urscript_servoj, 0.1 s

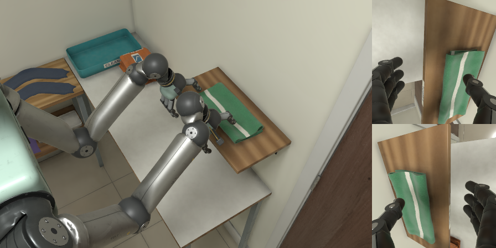R joints 34 -14 -9 93 -50 -107 -120, 658 -39 1186, 48 0 -88, -88 1 -48, 102, tips 0 -60 145, 23 60 147, 0 60 147, -23 60 147. L joints 30 -12 5 102 -42 -108 -145, 653 153 1176, 45 -1 -89, 89 -1 45, 102, tips 0 60 145, 23 -60 147, 0 -60 147, -23 -60 147. Torso joints 945. Base. Camera 179 -581 2130, 34 52 -78, 84 -54 1
servoj([0.6004, -0.2391, -0.1550, 1.6305, -0.8688, -1.8640, -2.0995]) # right
rq_move(48) # right
set_thumb([0.000, -0.060, 0.145]) # right
set_index([0.023, 0.060, 0.147]) # right
set_middle([0.000, 0.060, 0.147]) # right
set_ring([-0.023, 0.060, 0.147]) # right
servoj([0.5208, -0.2078, 0.0920, 1.7735, -0.7269, -1.8803, -2.5305]) # left
rq_move(49) # left
set_thumb([0.000, 0.060, 0.145]) # left
set_index([0.023, -0.060, 0.147]) # left
set_middle([0.000, -0.060, 0.147]) # left
set_ring([-0.023, -0.060, 0.147]) # left
set_torso([0.945])
set_base([0.000, 0.000, 0.0000])

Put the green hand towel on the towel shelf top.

servoj([0.5349, -0.2108, -0.2114, 1.7411, -0.8149, -1.8598, -2.1194]) # right
rq_move(10) # right
set_thumb([0.000, -0.071, 0.145]) # right
set_index([0.023, 0.071, 0.147]) # right
set_middle([0.000, 0.070, 0.147]) # right
set_ring([-0.023, 0.071, 0.147]) # right
servoj([0.4539, -0.2038, 0.0668, 1.8732, -0.7140, -1.8696, -2.5398]) # left
rq_move(9) # left
set_thumb([0.000, 0.070, 0.145]) # left
set_index([0.023, -0.070, 0.147]) # left
set_middle([0.000, -0.071, 0.147]) # left
set_ring([-0.023, -0.071, 0.147]) # left
set_base([0.000, 0.000, 0.0001])
